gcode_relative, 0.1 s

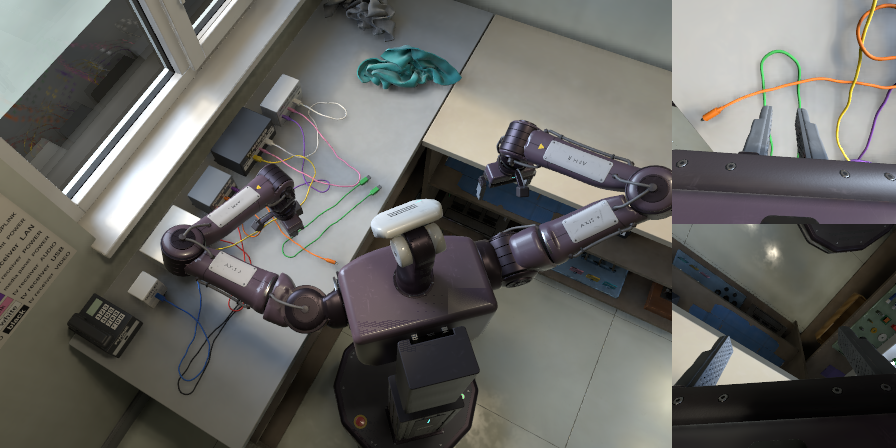R 329 -336 233, 0 0 -100, 0 100 0, 110. L 425 243 105, 1 0 -100, 94 34 1, 24. Base. Camera -289 146 1561, 43 -2 -90, -22 -97 -8

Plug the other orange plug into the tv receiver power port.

T2 G91 G1 X-11.8 Y-11.9 Z-1.1 A0.0 B-0.1 C-8.1 S23.7
